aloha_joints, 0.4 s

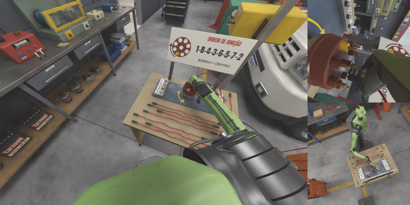R joints -1 45 97 -34 -24, 551 -503 159, 44 -78 -44, 87 49 0, 0, tips 14 45 120, 15 67 126, 7 45 63, -10 43 56. Torso joints 775. Base. Head -18 56. Camera 115 -19 698, 53 -18 -83, -31 -95 0
[-0.024, 0.794, 1.688, -0.602, -0.418, 0.00, 0.014, 0.045, 0.120, 0.015, 0.067, 0.126, 0.007, 0.045, 0.063, -0.010, 0.043, 0.056, 0.775, 0.000, 0.000, 0.000, -0.315, 0.977]

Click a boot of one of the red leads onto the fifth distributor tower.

[-0.037, 0.792, 1.652, -0.574, -0.421, 0.00, 0.021, 0.079, 0.098, 0.027, 0.015, 0.093, 0.007, 0.045, 0.063, -0.010, 0.043, 0.056, 0.774, 0.000, 0.000, 0.000, -0.315, 0.977]
